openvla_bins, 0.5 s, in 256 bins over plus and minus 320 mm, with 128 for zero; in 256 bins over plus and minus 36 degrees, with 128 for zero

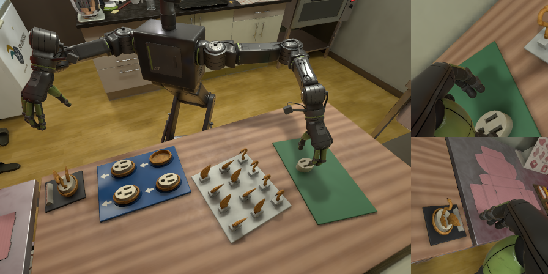R -494 -74 709, -2 68 73, -30 70 -65, 96, tips 15 -12 123, 21 106 124, 4 106 125, -13 107 122, -28 104 102. L 378 67 803, -2 69 73, -30 -70 65, 60, tips 15 -9 125, 24 -84 125, 6 -84 125, -10 -40 66, -21 -39 59. Base. Camera 728, 2 -68 -73

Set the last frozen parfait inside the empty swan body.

128 128 128 128 128 128 255 128 128 128 128 128 128 128 128 128 128 128 128 128 128 128 136 133 137 128 129 130 160 128 128 128 128 128 128 128 128 128 128 128 128 128 128 128 128 128 128
